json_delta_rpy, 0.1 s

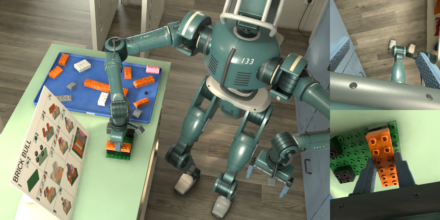R 512 -231 57, -1 -2 -100, 88 48 -2, 30. L 441 329 220, 0 0 -100, 0 -100 0, 110. Base. Camera 1268 391 1335, -59 -34 -74, -56 82 8

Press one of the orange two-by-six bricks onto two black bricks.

{"right": {"position": {"x": -0.7, "y": 0.7, "z": -1.2}, "grip": 0.00}}
